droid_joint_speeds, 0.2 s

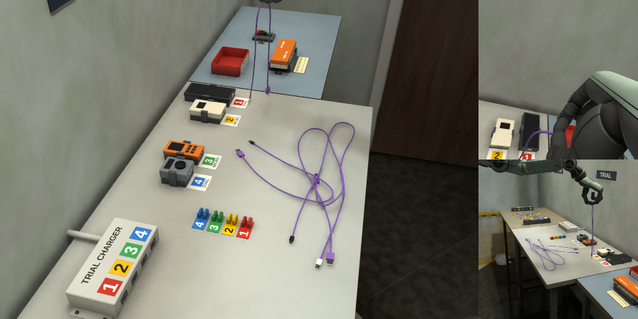R joints 58 65 31 11 -57 -6, 588 -697 1192, 13 2 -99, 61 -79 6, 0, tips 23 48 130, 25 63 131, 8 54 76, -13 52 68. Torso joints 825. Base. Camera 952 418 1620, -20 -76 -62, -97 26 1

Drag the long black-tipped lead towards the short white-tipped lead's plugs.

[0.02, -0.30, 0.46, 0.00, -0.16, 0.01, 1.00, 0.000, 0.000, 0.000, 0.000, 0.000, 0.000, 0.000, 0.000, 0.000, 0.000, 0.000, 0.000, 0.000, 0.000, 0.000, 0.00]
